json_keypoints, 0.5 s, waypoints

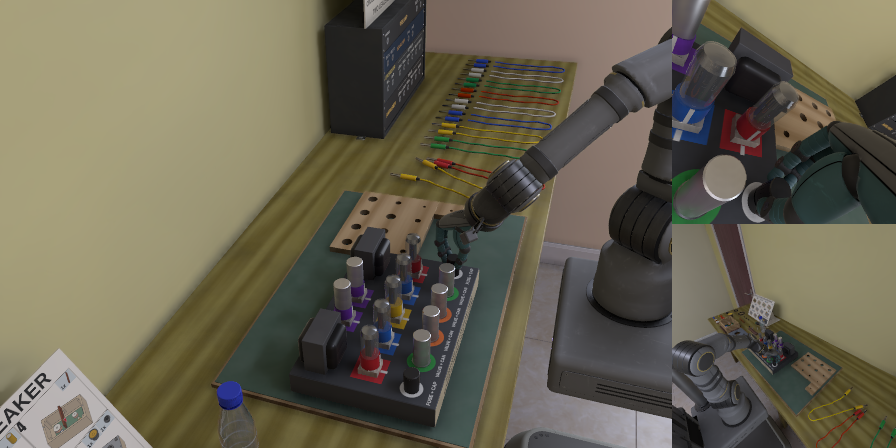R 361 71 84, 0 2 -100, 82 -58 -1, 15, tips 13 24 104, 18 50 105, 4 52 105. Base. Camera 194 988 781, 32 -77 -55, -94 -35 -5
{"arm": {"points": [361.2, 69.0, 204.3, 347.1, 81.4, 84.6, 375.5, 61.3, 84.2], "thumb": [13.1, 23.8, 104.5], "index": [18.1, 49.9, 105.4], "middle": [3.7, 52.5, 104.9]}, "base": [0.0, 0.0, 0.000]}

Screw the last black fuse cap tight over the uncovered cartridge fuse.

{"arm": {"points": [360.9, 65.9, 203.2, 364.7, 77.2, 83.3, 358.4, 58.2, 83.0], "thumb": [13.6, 35.4, 101.5], "index": [17.4, 42.6, 103.0], "middle": [3.9, 49.4, 103.5]}, "base": [-0.1, 0.0, 0.000]}
